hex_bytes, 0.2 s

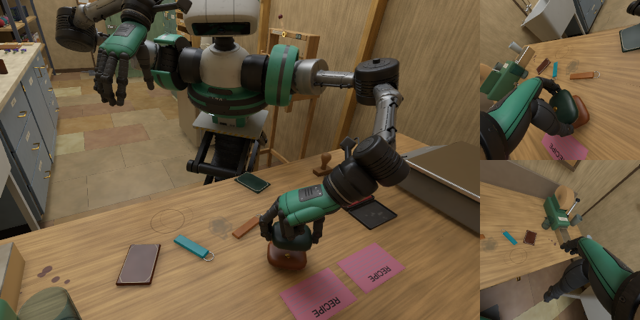R -220 177 554, 0 100 0, -29 0 -96, 96, tips 15 -12 123, 21 106 124, 4 106 125, -13 107 122, -28 104 102. L 122 388 357, 0 100 0, 99 0 -13, 74, tips 15 -1 124, 23 -89 125, 6 -89 125, -10 -43 56, -22 -41 51. Camera 462, 3 52 85, 100 -5 0

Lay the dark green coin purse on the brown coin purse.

800800800800800800000800800800800800800800800800800800800800800800808802917800800800632800800800800800800800800800800800800800800800
